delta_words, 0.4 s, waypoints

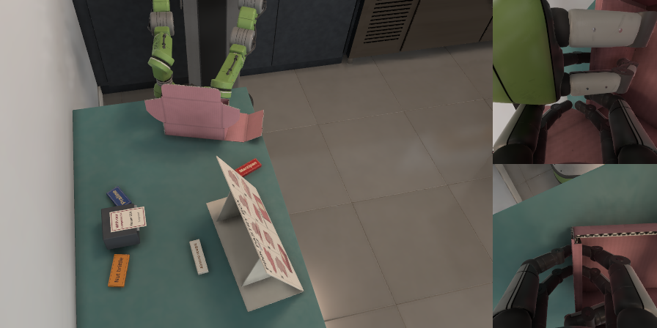R -254 1393 1309, 4 100 -1, 99 -4 -10, 4, tips 18 -9 144, 18 11 144, -18 12 144, -18 -8 144. L -266 1331 1241, -89 45 -7, 46 89 -6, 2, tips 19 7 145, 18 -11 147, -18 -11 147, -18 8 146. Base. Camera 1428, 3 80 60, 100 -4 0

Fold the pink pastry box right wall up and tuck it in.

R left 1 down 1 near 1 tipaway 0 close 4t500511494i500484493m500481491r500517491 L right 1 down 24 away 2 tipaway 1 tipright 1 open 34t499534506i500500500m500500500r500534505 B500500500
